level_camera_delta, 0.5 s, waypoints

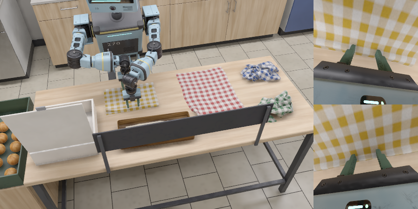R -244 1363 1513, 2 100 -7, -98 1 -18, 56. L -198 1363 1336, 0 100 0, 98 0 19, 56. Base. Camera 1386, -2 71 70, 100 3 0

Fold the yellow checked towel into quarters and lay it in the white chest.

R502503501500500500500 L498502500500500500497 B500500500
